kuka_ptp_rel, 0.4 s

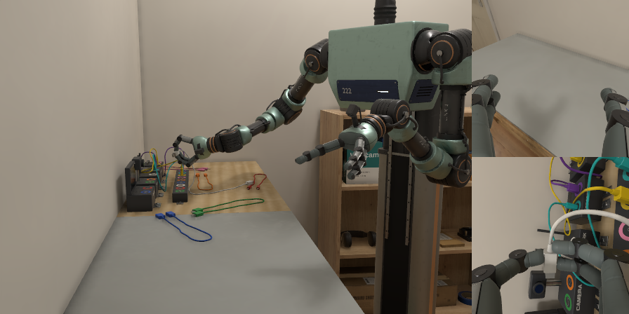R joints -24 51 106 -35 -65 -96, 445 -630 939, 56 -80 -23, -35 3 -94, 7, tips 0 -13 129, 12 9 130, -12 13 131. L joints -9 -1 136 0 -62 90, 532 235 1035, 91 0 -41, 0 -100 0, 126, tips 0 75 145, 12 -74 147, -12 -74 147. Torso joints 736. Base. Camera 1267 952 1228, -56 -81 -17, -82 57 -1

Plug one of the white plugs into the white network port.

R: PTP_REL {A1 1.62, A2 -0.14, A3 -11.03, A4 -14.39, A5 15.68, A6 -14.33}
R: GRIP(0.0)
